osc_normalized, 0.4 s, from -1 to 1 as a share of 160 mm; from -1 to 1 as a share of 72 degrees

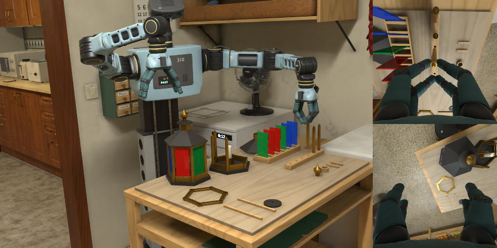R 524 -218 374, 0 0 -100, 0 100 0, 112, tips 19 -66 131, 19 66 131, -19 66 131, -19 -66 131. L 550 390 188, 0 0 -100, 94 34 0, 6, tips 19 9 131, 19 -13 131, -19 -5 130, -19 7 130. Base. Camera 1912 -742 616, -89 39 -24, 42 91 -6

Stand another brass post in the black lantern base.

[0.000, 0.000, 0.000, 0.000, 0.000, 0.000, -1.00, 0.000, 0.000, 0.000, 0.000, 0.000, 0.000, 0.000, 0.000, 0.000, 0.000, 0.000, 0.000, -0.231, -0.411, 0.412, 0.002, 0.003, -0.006, 1.00, 0.000, -0.021, -0.011, 0.000, 0.041, -0.022, 0.000, 0.032, -0.022, 0.000, -0.038, -0.020, 0.000, 0.000, 0.000]
